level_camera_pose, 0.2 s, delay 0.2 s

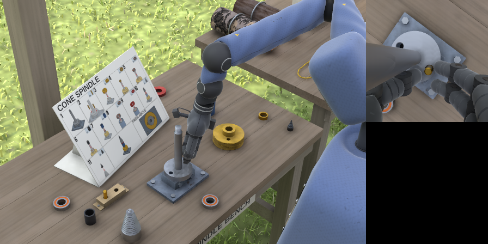R 25 1202 1336, -23 97 -6, 17 10 98, 14, tips 0 -19 176, 15 19 178, -15 17 177. Base. Camera 1297, 0 62 78, 100 -1 0
R506800584477597494517510598014t500500500i500500500m500500500 B500500500

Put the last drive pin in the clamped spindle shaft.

R508790575477597498532510594016t500499501i500499500m500501500
